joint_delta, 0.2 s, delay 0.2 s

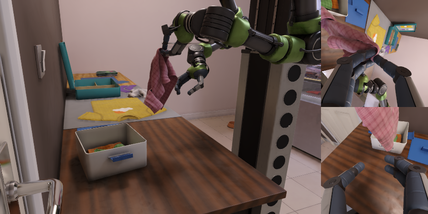R joints -22 -51 124 70 -52 23, 246 -47 226, 70 43 -57, 52 -85 0, 41, tips 0 -29 146, 12 28 147, -12 28 147. L joints 3 -26 132 91 -76 106, 351 18 391, 23 -79 -57, 16 -55 82, 0, tips 0 5 145, 12 -7 146, -12 -6 147. Torso joints 793. Base. Camera 627 792 425, -31 -91 -28, -95 32 1

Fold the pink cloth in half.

R601522494484394474499t500500500i500500500m500500500 L501500500501499499500t500472482i500520490m500524487 B500500500
